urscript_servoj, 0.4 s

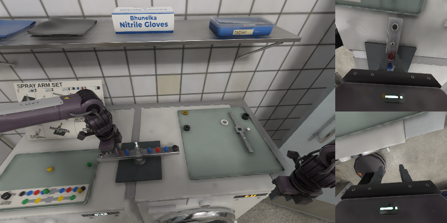R joints 104 80 -125 115 -69 -7 -60, 369 -369 80, 0 0 -100, 4 -100 0, 46. L joints 94 56 -112 99 -66 2 54, 479 273 87, 1 -10 -100, 98 20 0, 17. Torso joints 810. Base. Camera 142 13 676, 72 8 -69, 11 -99 0
servoj([1.8067, 1.4027, -2.1774, 2.0087, -1.2052, -0.1226, -1.0439]) # right
rq_move(149) # right
servoj([1.6419, 0.9727, -1.9603, 1.7260, -1.1598, 0.0436, 0.9478]) # left
rq_move(216) # left
set_torso([0.810])
set_base([0.000, 0.000, 0.0000])

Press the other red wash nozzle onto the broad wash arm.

servoj([1.8063, 1.4030, -2.1778, 2.0070, -1.2041, -0.1222, -1.0458]) # right
servoj([1.6441, 0.9414, -1.9642, 1.7225, -1.1801, 0.0224, 0.9670]) # left
rq_move(255) # left
set_base([0.000, 0.000, 0.0002])
